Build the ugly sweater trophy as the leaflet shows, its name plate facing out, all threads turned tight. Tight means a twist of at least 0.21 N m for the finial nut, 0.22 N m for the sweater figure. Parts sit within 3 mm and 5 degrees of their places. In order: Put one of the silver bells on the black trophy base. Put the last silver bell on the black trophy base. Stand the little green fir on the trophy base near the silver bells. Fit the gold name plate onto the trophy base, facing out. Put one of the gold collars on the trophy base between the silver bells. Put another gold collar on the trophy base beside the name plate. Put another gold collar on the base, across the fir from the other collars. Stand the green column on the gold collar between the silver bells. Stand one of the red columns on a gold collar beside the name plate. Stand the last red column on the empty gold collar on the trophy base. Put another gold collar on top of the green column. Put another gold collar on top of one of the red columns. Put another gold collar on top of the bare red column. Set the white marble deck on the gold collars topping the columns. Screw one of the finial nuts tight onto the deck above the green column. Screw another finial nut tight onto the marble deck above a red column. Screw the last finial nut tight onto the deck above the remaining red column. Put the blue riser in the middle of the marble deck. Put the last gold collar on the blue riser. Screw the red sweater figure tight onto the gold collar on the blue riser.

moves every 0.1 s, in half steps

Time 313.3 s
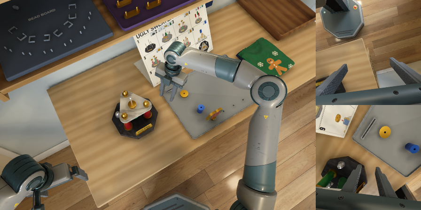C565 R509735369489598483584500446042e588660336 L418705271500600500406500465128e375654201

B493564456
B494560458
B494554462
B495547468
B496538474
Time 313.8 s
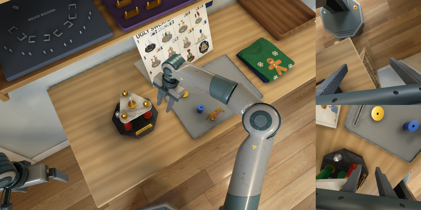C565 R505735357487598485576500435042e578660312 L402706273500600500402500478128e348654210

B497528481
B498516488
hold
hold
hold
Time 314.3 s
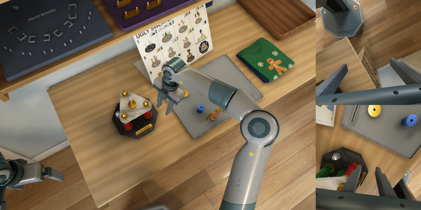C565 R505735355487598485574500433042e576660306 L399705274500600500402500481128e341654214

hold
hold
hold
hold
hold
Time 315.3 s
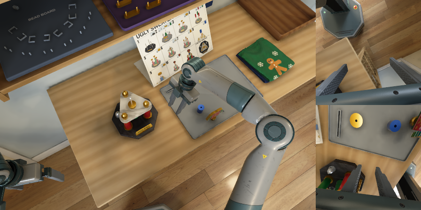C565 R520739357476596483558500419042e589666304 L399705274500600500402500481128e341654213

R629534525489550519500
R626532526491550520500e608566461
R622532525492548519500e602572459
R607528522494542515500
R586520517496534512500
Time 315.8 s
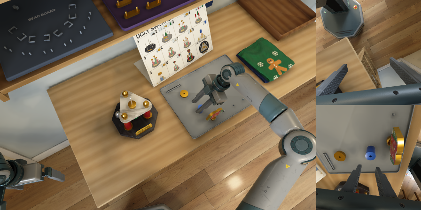C565 R544746362460591488529500404042e612680296 L399705274500600500402500481128e341654213

R552512510497522508500
hold
hold
hold
hold
hold
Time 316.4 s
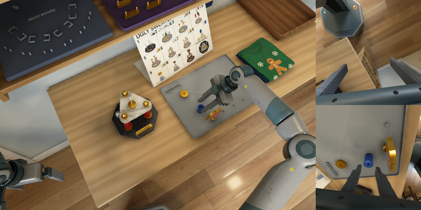C565 R550747364455589491520500402042e616683293 L399705274500600500402500481128e341654214

R498522499
R497546500
R500558500
R500548500
R501530498
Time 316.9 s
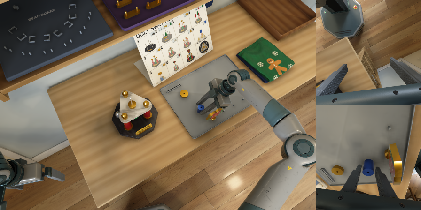C565 R550756364456589490520500402042e617686294 L399705274500600500402500481128e341654214

R500512497503500500500
hold
hold
R501498498500500500500
hold
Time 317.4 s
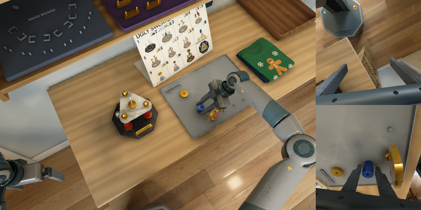C565 R550757364456589491520501402042e617687294 L399705274500600500402500481128e341654214

hold
R498498499500500500460
R498498499500500500460
R498498499500500500464
hold
R500482497
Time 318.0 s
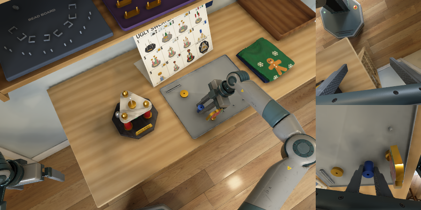C565 R550757364456589491520500402031e617687294 L399705274500600500402500481128e341654214

R500452497
R490420498
R471394496
R444388492e464444509
R418392488e452440515
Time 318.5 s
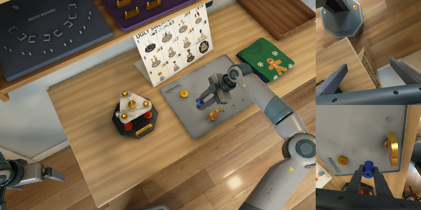C565 R546742364455589491520500402031e615680294 L399705273500600500402500481128e341654214

R402402487e443440518
R396406485
R394408487
R393408485
R393408485
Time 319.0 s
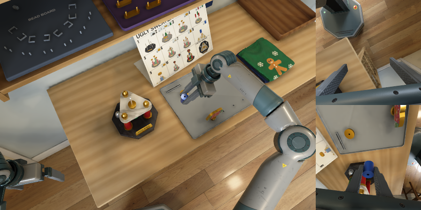C565 R525722362456589491520500402031e602668297 L399705274500600500402500481128e341654214

R393408485
R392410487
R387414486
R383426486
R376444486
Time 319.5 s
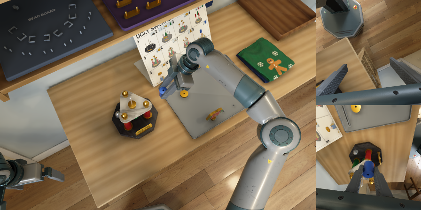C565 R501704359456589491520500402031e585657301 L399705274500600500402500481128e341654214

R371466485e400470517
R368488483
R378502485
R399510487
R430508492
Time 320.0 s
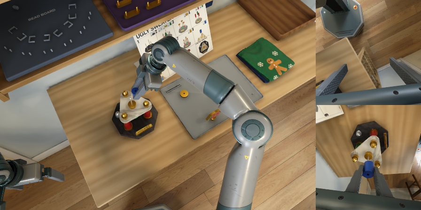C565 R474701357456589491520500402031e565653304 L399705273500600500402500481128e341654213

R463506493
hold
hold
hold
hold
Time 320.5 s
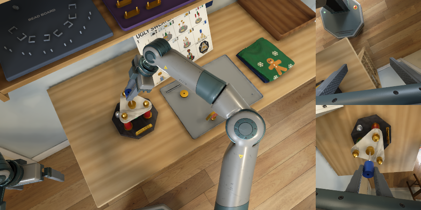C565 R469702356456589491520500402031e562653305 L399705273500600500402500481128e341654213

R504504498
R504508498
R504512498
R504514498
R502514497
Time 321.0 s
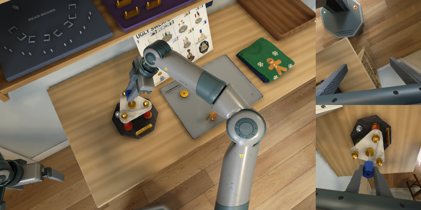C565 R470704356456589491520500402031e563654305 L399705273500600500402500481128e341654213

R501514498
R501514498
R503514500
hold
R502504497
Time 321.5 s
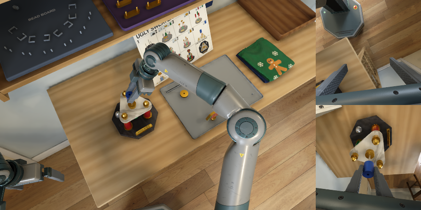C565 R470707356456589491520500402031e563655306 L399705274500600500402500481128e341654213

R502500497
hold
hold
R501520498
R501544498
R503556500
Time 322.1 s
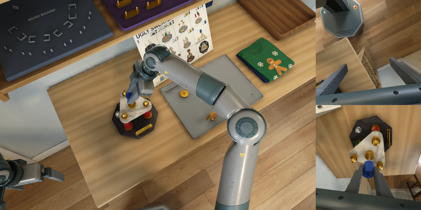C565 R470709356456589491520500402031e564656306 L399705273500600500402500481128e341654213

R504550498
R504538498
R502528497
R501516498
hold
